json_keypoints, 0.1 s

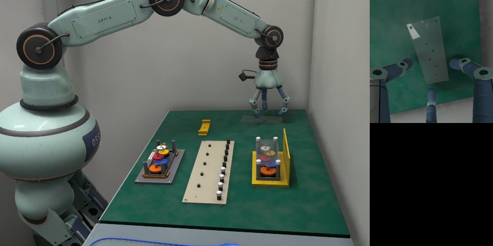R 642 139 38, 0 -1 -100, 85 52 0, 75, tips 0 -46 147, 40 23 146, -39 23 146. Base. Camera 426 -980 475, -6 92 -38, 100 3 -8
{"arm": {"points": [642.5, 139.5, 158.2, 601.5, 113.9, 38.4, 683.1, 163.5, 38.0], "thumb": [0.0, -46.1, 146.8], "index": [39.6, 22.9, 146.2], "middle": [-39.2, 22.9, 146.2]}, "base": [0.0, 0.0, 0.000]}

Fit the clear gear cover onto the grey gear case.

{"arm": {"points": [650.2, 141.2, 157.8, 613.1, 109.8, 38.1, 687.0, 170.8, 37.6], "thumb": [0.0, -46.3, 146.5], "index": [40.3, 23.0, 146.1], "middle": [-39.5, 23.3, 146.2]}, "base": [-0.1, -0.1, 0.000]}
